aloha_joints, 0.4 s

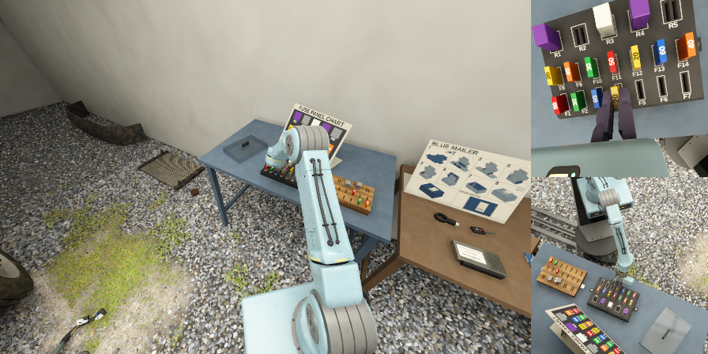R joints 5 53 7 85 -74 34 -94, 732 -79 75, 42 -38 -82, -67 -74 0, 7. Torso joints 540. Base. Head -12 43. Camera 21 168 713, 72 -15 -68, -20 -98 0
[0.082, 0.919, 0.117, 1.491, -1.283, 0.600, -1.644, 0.10, 0.540, 0.000, 0.000, 0.000, -0.201, 0.749]

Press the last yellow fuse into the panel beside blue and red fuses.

[0.070, 0.945, 0.096, 1.493, -1.303, 0.573, -1.596, 0.00, 0.540, 0.000, 0.000, 0.000, -0.198, 0.749]
